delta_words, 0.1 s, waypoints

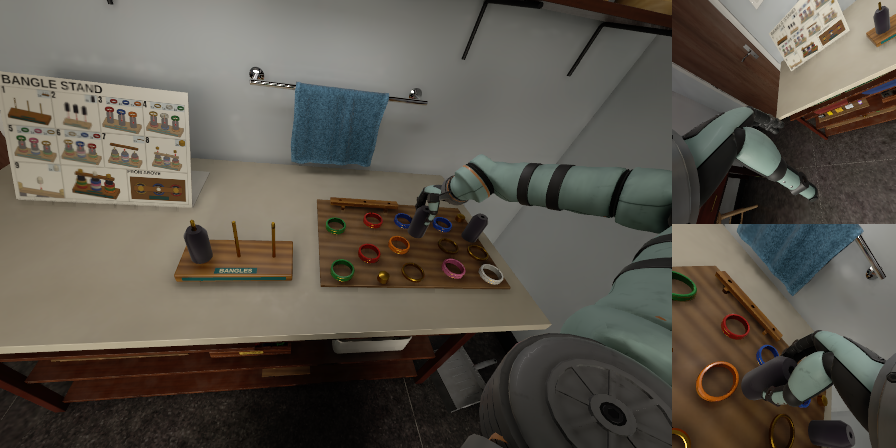R 291 408 529, 0 100 0, -11 0 99, 37, tips 13 13 105, 18 62 106, 4 63 106. L -454 213 -146, 0 100 0, 59 0 -81, 81, tips 13 10 103, 18 -89 104, 3 -90 105. Base. Head -37 31. Camera 519, 9 66 74, 99 -14 0

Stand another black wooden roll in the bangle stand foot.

R left 46 up 17 near 12 tipaway 0 close 14t502526494i499483496m500491498 L left 1 down 1 tipaway 0 B500500500 E500500
